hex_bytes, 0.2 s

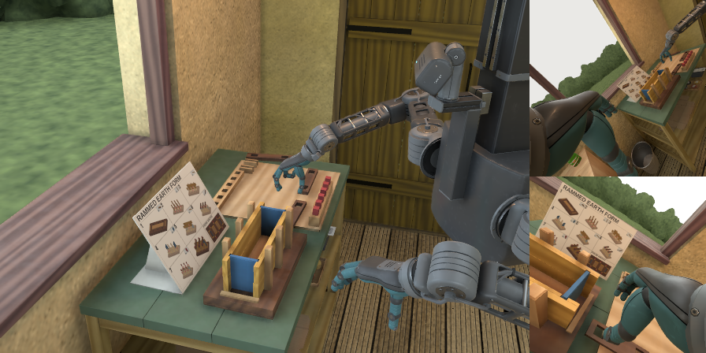R 91 916 1671, -2 100 -6, -95 0 33, 60, tips 15 9 124, 24 84 126, 6 84 125, -10 40 66. L 195 670 789, -18 96 19, 67 26 -70, 96, tips 15 12 123, 21 -106 124, 4 -106 125, -13 -107 122. Base. Camera 1104, 0 46 89, 100 0 0

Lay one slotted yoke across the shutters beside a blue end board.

5FD82F93A8077AD806613800800800800800800800800800800800800800800800800800800000800800800800800800800800800800800800800800800
